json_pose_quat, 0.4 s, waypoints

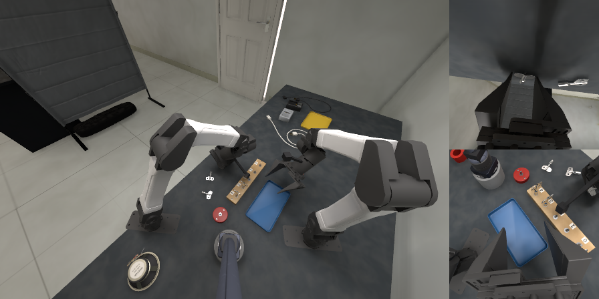R 210 -153 115, -32 61 -72, 86 51 5, 75. L 351 56 13, 40 46 -79, -75 66 0, 43. Camera -83 7 641, 64 6 -76, 9 -100 0
{"right": {"position": [0.210, -0.153, 0.115], "rotation": [0.313, -0.450, -0.811, -0.204], "gripper": 0.075}, "left": {"position": [0.351, 0.056, 0.013], "rotation": [0.294, -0.388, 0.863, 0.132], "gripper": 0.043}}

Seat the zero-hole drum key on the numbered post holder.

{"right": {"rotation": [0.313, -0.448, -0.813, -0.203]}, "left": {"position": [0.350, 0.057, 0.017], "rotation": [0.294, -0.388, 0.864, 0.133], "gripper": 0.027}}
